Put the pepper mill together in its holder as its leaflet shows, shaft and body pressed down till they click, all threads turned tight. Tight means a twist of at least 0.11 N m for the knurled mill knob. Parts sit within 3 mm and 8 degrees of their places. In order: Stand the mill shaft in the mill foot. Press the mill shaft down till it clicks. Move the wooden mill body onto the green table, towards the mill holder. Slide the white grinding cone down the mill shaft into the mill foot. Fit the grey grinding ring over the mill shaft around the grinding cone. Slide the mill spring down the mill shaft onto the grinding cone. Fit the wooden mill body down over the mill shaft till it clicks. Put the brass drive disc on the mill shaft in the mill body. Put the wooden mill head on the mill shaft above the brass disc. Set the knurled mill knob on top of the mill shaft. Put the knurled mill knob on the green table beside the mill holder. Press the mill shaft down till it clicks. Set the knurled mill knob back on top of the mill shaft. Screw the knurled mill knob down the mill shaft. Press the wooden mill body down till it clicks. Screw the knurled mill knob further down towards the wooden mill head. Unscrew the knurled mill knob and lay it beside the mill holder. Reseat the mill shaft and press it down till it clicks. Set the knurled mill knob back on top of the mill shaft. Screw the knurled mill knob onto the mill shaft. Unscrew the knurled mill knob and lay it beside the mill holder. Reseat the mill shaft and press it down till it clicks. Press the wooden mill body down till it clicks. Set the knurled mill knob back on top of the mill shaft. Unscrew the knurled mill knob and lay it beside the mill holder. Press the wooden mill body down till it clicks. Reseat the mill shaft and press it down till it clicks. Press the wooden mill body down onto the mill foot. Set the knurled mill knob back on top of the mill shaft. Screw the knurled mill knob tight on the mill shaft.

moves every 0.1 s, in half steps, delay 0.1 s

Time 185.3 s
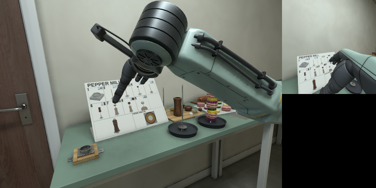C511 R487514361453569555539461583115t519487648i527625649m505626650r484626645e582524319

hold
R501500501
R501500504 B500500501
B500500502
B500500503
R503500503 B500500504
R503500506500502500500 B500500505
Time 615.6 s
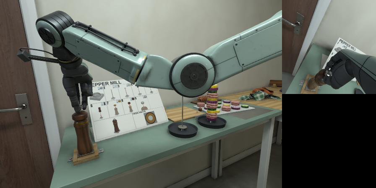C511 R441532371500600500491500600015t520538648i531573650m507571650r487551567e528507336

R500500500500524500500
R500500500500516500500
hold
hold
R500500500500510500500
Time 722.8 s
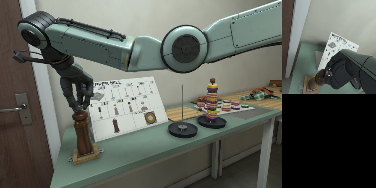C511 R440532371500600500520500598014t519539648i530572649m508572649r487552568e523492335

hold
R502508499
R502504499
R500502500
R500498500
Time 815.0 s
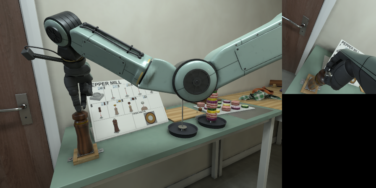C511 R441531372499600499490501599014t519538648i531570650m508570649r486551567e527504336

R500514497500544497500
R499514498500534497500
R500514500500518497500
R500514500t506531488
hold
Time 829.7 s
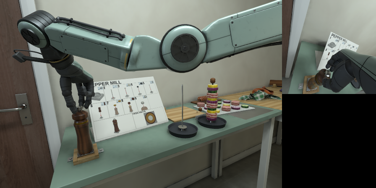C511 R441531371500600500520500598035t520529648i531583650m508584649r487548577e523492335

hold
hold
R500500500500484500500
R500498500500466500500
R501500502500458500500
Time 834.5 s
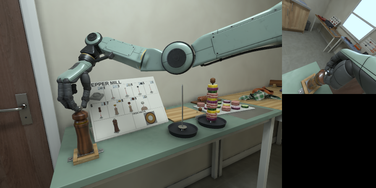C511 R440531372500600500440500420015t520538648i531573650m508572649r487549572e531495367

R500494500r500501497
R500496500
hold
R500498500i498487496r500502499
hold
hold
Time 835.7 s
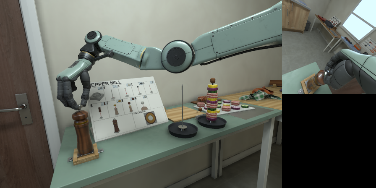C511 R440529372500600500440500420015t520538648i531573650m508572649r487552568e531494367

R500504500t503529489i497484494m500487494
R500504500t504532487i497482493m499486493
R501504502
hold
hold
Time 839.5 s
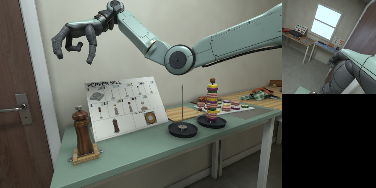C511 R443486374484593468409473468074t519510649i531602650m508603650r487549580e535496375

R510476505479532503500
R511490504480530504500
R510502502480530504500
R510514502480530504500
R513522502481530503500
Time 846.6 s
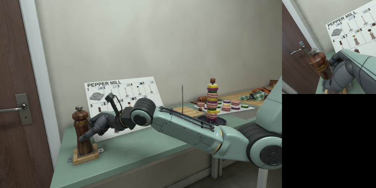C511 R442559372415550483480500598039t519526648i530584650m507585650r487551568e579559337

R502492499
hold
hold
R500498500
hold
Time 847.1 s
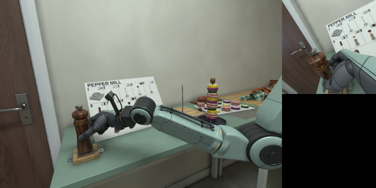C511 R442558372415550483480500598039t519526648i530584650m507585650r487552568e579559337

hold
R500496500
R501494502
R503494500
hold
R502500499
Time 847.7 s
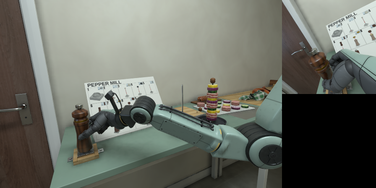C511 R442557372415550483480500598039t519526648i530584650m507585650r487552568e579559337

R500502500
R500504500
R500504500
R503504500
R503504500
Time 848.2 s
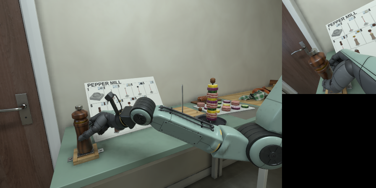C511 R442559372415550483480500598039t519526648i530584650m507585650r487552568e579559337

R500502500
R500502500
hold
hold
hold
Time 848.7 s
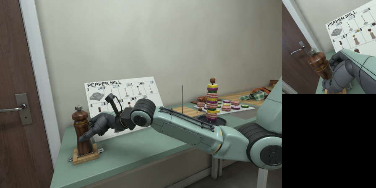C511 R442559372415550483480500598039t519526648i530584650m507585650r487552568e580559337

hold
hold
hold
hold
R500506500
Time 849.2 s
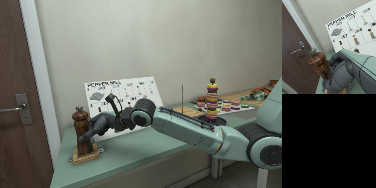C511 R442559372415550483480500598039t519526648i530584650m507585650r487552568e580559337

R500510500
R502514499
R502520499
R500526500
R500530500
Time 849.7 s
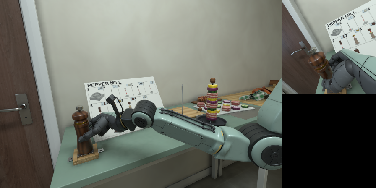C511 R442560372414549483480499598039t521526648i531584650m508585649r487552568e580559337

R500534497i498481495m500483495
R500536497
R499536498
hold
hold
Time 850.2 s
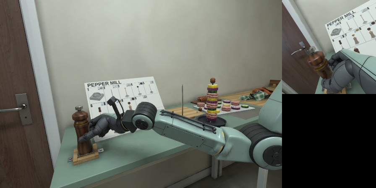C511 R442561372414548483480498598039t523526648i532584650m510585649r487552568e581559337

hold
R499524498
R499514498
R497504497
R499496498
R499488498
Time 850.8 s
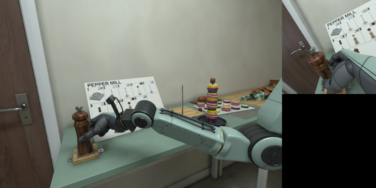C511 R442560372415550483480500598039t521526648i531584650m509585650r487552568e580559337

R499484498
R500484500t504535489i498482495m498482493
hold
hold
hold
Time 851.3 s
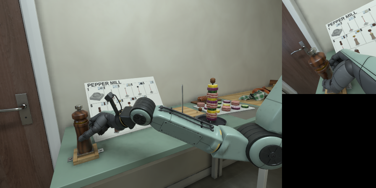C511 R442559372415550483480500598039t519526648i530584650m508585650r487552568e579559337

R502494499
hold
hold
Rt507535489
hold
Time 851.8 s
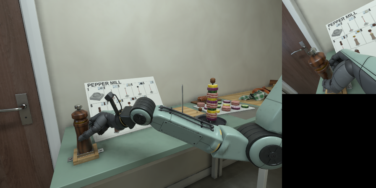C511 R442558372415550483480500598039t519526648i530584650m508585650r487552568e579559337

hold
R503500500
R503504500
R502506499
R502502499
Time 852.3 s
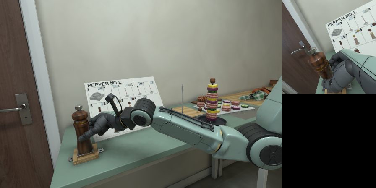C511 R442560372415550483480500598039t520526648i530584650m508585650r487552568e580559337

R502500499
hold
hold
hold
Rt503520496i499490498m500490497
Rt500502500i500499500m500499500
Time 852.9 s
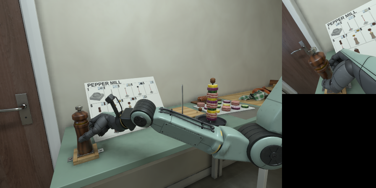C511 R442560372415550483480500598040t521526649i530584650m508585650r487552568e580559337

Rt500499500i500501500m500501500
hold
Rt500500499i500501500
R500502500t500499500m500501500
Rt501496500i500504500m500504500
Rt500492500i500509500m500508500r500498505
Rt500491500i500511500m500510500r500497508
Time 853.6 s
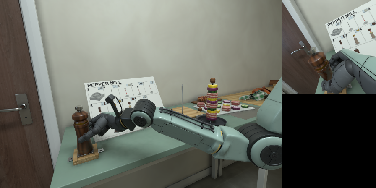C511 R442560372415550483480500598048t521522649i530588650m508589650r487551568e580559337

Rt499491500i500511500m500511500r500497508
Rt499492500i500509500m500509500r500499506
Ri500505500m500505500r500500504
Rr500500503
hold
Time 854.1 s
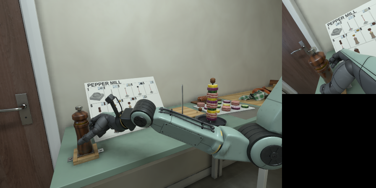C511 R442560372415550483480500598074t519509649i530603650m508602650r487548579e580559337

hold
hold
R515496503
R534492505
R545488509
R547488509
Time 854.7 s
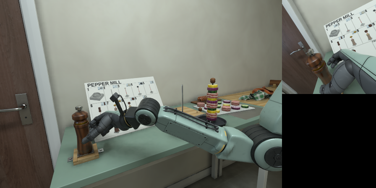C511 R448558373415550483480500598074t519509648i530603650m508602650r487548579e585561337

R545490509
R536492508
R526494506
R520496504
hold
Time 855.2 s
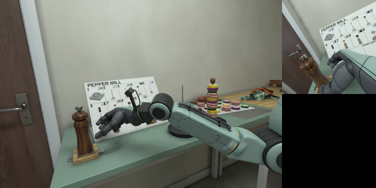C511 R457556375415550483480500598074t519509648i530603650m508602650r487548579e591563336

hold
hold
hold
hold
R498476501504494499500t500505500i500497500m500496500
R494450502509486498500t500508500i500494500m500493500
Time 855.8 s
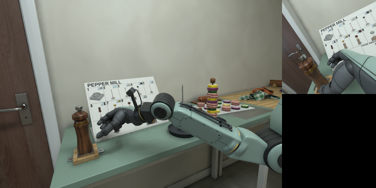C511 R458556375415550482479500598074t519509648i530602650m508602650r487548579e592563336

R490426503511480498500t500511500i500490500m500490500
R487412503516474497500t500511500i500489500m500489500
R487402503517470496500t500510500i500489500m500494500
R487398503517468496500t500502500i500495500m500495500
R485400505519468497500t500502500i500496500m500496500
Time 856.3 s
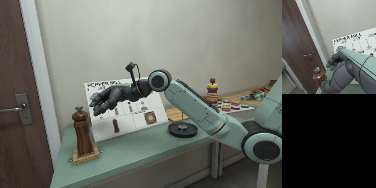C511 R454530375423557469455486588045t519524649i530587650m508589650r487548579e579557344

R485404505519468497500t500502500
R485408505517468496500t500505499i500496499m500497499
R486412502519468494500t500500501i500499500m500499500
R487416503520468496500t500501500m500499500
R487420503519468497500m500501500
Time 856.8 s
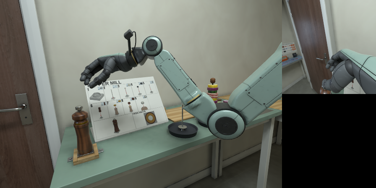C511 R451505376437566459430474566041t519525649i530585650m508585650r487548579e561543357

R487426503517470496500i500501500
R486432502517470496500
R486436502519468497500
R487440500519468497500
R487448500519470497500
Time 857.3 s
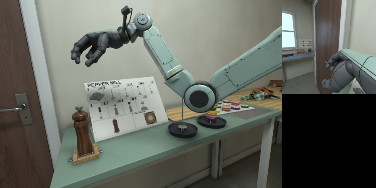C511 R448487376453576455413467536040t519527648i531586650m508586650r487548579e548524369

R487456500519470497500
R487462498517468496500
R487470498519468494500
R487480498520470496500
R489488496519470497500
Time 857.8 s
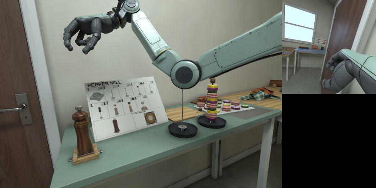C511 R445478376470586459405468502040t519527648i531586650m508586650r487548579e539505375

R490500495519470497500
R490510495519470497500
R489524493519470497500
R490538495520470496500
R492554494520470496500
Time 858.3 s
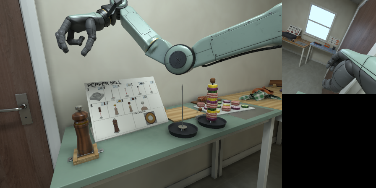C511 R443484375484594469409474468040t519527648i531586650m508586650r487548579e535495376

R493562492520470496500
R493568492520470496500
R493568492520470496500
R493570492520470496500
R493568492520470496500
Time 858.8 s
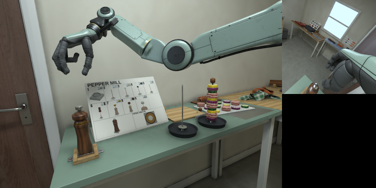C511 R441503373495599485423487438040t519527648i531586650m508586650r487548579e532492372

R495566491519472497500
R496562493517474498500
R496556495514480498500
R496548495511484498500
R500538497
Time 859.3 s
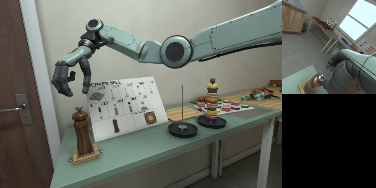C511 R440518372500600498437498422040t519527648i531586650m508586650r487548579e530490369

R500524500503496500500
R498514501
R500504500
hold
hold
